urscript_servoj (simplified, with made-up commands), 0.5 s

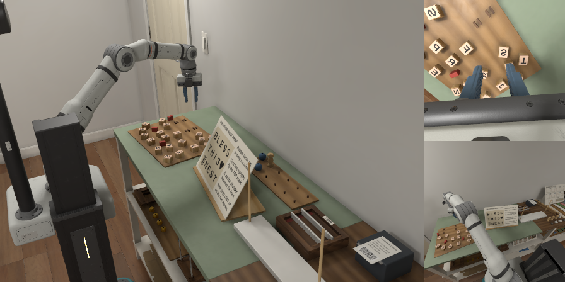R joints 66 48 59 -1 73 -39, 334 -630 203, -1 -1 -100, -46 -89 1, 36. Torso joints 546. Base. Camera -1479 51 978, 82 -35 -46, -42 -91 -5
servoj([1.1574, 0.8317, 1.0346, -0.0092, 1.2726, -0.6786])
rq_move(172)
set_torso([0.546])
set_base([0.000, 0.000, 0.0000])

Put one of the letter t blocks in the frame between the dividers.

servoj([0.9657, 0.9460, 1.0037, -0.0112, 1.1876, -0.3876])
